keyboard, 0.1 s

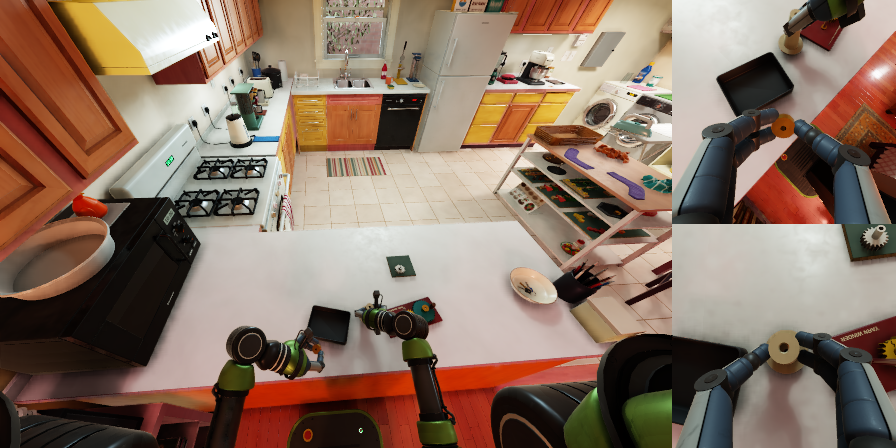R 130 816 347, -4 82 57, 100 0 6, 25, tips 0 -21 145, 12 20 147, -12 21 147. L -53 730 192, 42 82 39, 69 -2 -72, 15, tips 0 18 145, 12 -14 145, -12 -15 146. Base. Camera 1808, 1 72 69, 100 -1 0

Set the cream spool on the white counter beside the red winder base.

R> r6 s2 z4 thumb 0 -2 0 index 0 1 0 middle 0 1 0 L> x15
